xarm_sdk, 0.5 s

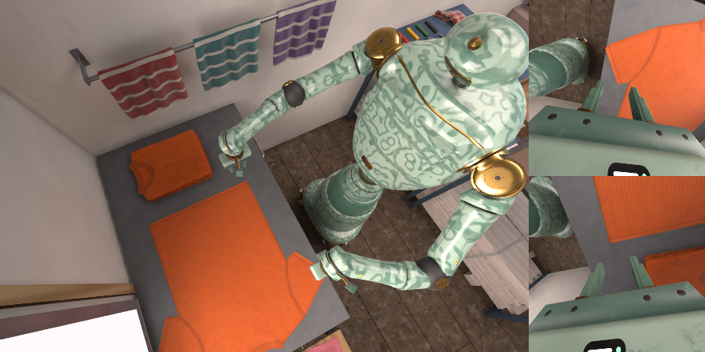R 575 -235 1028, 0 0 -100, 100 0 0, 45. L 474 242 1026, -1 1 -100, 100 0 -1, 45. Base. Camera 681 187 1996, -18 -32 -93, -89 46 1
right.set_servo_cartesian([574.8, -235.0, 1028.5, 179.9, -0.1, 90.1])
right.set_gripper_position(349)
left.set_servo_cartesian([473.8, 241.7, 1025.6, -179.3, -0.3, 90.1])
left.set_gripper_position(349)
base.move(0.0, 0.0, 0.0)

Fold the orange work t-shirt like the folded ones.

right.set_servo_cartesian([575.2, -234.8, 978.6, 179.9, -0.1, 90.1])
left.set_servo_cartesian([474.3, 241.5, 976.5, -179.3, -0.1, 90.1])
